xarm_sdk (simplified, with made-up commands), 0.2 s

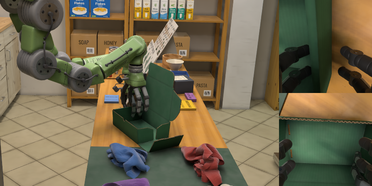R 497 -84 970, 0 0 -100, -11 99 0, 98, tips 18 -57 147, 18 57 147, -18 57 146, -18 -58 147. L 557 37 878, 0 -26 -97, 2 97 -26, 42, tips 18 29 147, 18 -29 147, -18 -28 147, -18 29 147. Base. Camera -272 -1541 1592, 45 83 -33, 88 -47 3
right.set_servo_cartesian([496.9, -84.3, 970.1, 179.9, -0.2, -173.5])
right.set_gripper_position(664)
right.move_thumb(18.4, -57.0, 146.9)
right.move_index(18.4, 57.4, 146.5)
right.move_middle(-18.4, 57.3, 146.5)
right.move_ring(-18.4, -57.7, 146.9)
left.set_servo_cartesian([557.5, 37.3, 878.4, -165.0, 0.1, 179.0])
left.set_gripper_position(283)
left.move_thumb(18.1, 29.1, 146.6)
left.move_index(18.4, -28.9, 146.7)
left.move_middle(-18.4, -28.4, 146.5)
left.move_ring(-18.4, 28.6, 146.7)
base.move(0.0, 0.0, 0.0)

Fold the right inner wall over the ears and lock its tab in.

right.set_servo_cartesian([497.0, -84.3, 970.0, 179.9, -0.2, -173.5])
right.set_gripper_position(662)
right.move_thumb(18.4, -57.2, 146.9)
right.move_index(18.4, 56.7, 147.0)
right.move_middle(-18.4, 56.8, 146.8)
right.move_ring(-18.4, -58.0, 146.9)
left.set_servo_cartesian([557.3, 37.7, 880.2, -165.1, 0.1, 179.1])
left.move_thumb(18.1, 28.5, 147.0)
left.move_index(18.4, -28.7, 146.8)
left.move_middle(-18.4, -28.8, 146.6)
left.move_ring(-18.4, 28.9, 146.8)
base.move(0.0, -0.1, 0.0)
